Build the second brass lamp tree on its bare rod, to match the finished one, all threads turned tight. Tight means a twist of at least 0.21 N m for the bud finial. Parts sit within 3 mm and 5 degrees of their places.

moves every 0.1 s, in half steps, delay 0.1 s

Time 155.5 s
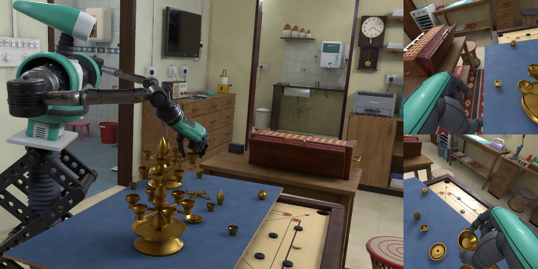C512 R495577548499594535600500503021t516522624i516570625m506545562r490542556l478542551e390536508 L466584718502593464400500493029t515483624i515423625m506457574r490460566l479461559e364524763

R454520603502462500500
R454520603502462500500
R454520603500466500500e515520505
R454520601500468500500
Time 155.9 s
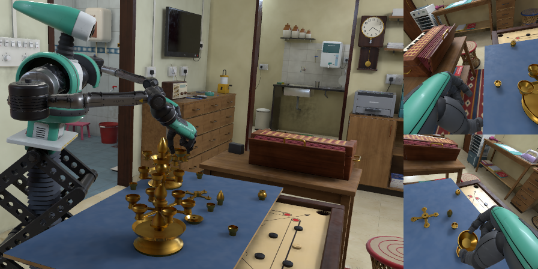C512 R485580569490593534596500530021t516522624i516570625m506545562r490542556l478542551e391539508 L466584718503593464400500493029t515483624i515423625m506457574r490460566l479461559e364524763

R455520597502474500500
R457520585502482502500
R469514561500490500500
R486506528500496500500
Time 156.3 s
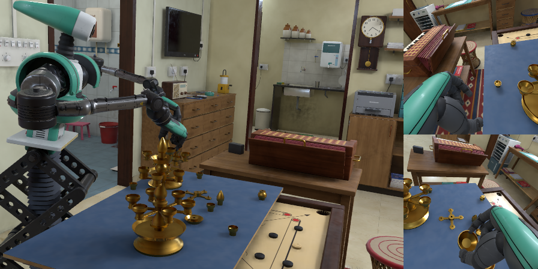C512 R475584589483593532588500547021t516522624i516570625m506545562r490542556l478542551e396545510 L466584718502593464400500493029t515483624i515423625m506457574r490460566l479461559e364524763

hold
R503502497
hold
hold
hold
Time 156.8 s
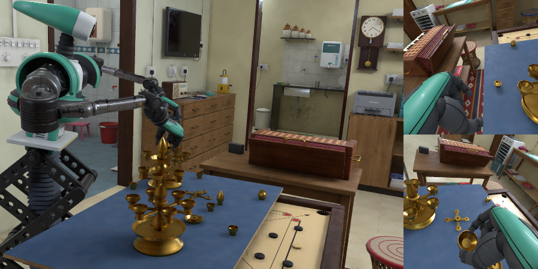C512 R473584593483593531588500548021t516522624i516570625m506545562r490542556l478542551e396546511 L466584718503593464400500493029t515483624i515423625m506457574r490460566l479461559e364524763

R502502498
R500502500
hold
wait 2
R503502497 B500502498
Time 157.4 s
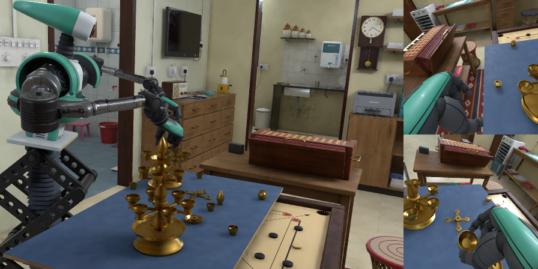C512 R473584593483593531588500548021t516522624i516570625m506545562r490542556l478542551e396546511 L466584718503593464400500493029t515483624i515423625m506457574r490460566l479461559e364524763

B500509491
B499519481
B499529470
B500538461
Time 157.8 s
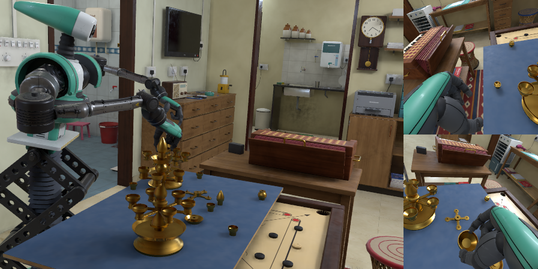C512 R471585593484593532589500545021t516522624i516570625m506545562r490542556l478542551e393546513 L469584718501594465400500497029t515483624i515423625m506457574r490460566l479461559e367524766

B502545454
B500552447
B500556443
B500558440
